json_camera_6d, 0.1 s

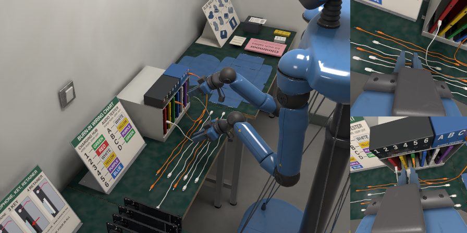R 78 -113 1995, -69 31 65, 42 -56 71, 12. L 97 98 1926, -73 37 57, 28 -60 75, 20. Base. Camera 1395, -1 -79 -62
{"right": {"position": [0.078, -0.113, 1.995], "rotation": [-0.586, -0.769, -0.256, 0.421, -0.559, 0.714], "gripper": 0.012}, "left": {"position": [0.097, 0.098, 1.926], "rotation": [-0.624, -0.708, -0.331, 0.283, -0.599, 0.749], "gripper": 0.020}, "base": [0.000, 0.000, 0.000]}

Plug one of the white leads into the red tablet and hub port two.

{"right": {"position": [0.051, -0.086, 1.966], "rotation": [-0.588, -0.768, -0.255, 0.419, -0.558, 0.716], "gripper": 0.000}, "left": {"position": [0.083, 0.116, 1.903], "rotation": [-0.634, -0.688, -0.354, 0.225, -0.602, 0.766], "gripper": 0.020}, "base": [0.000, 0.000, 0.000]}
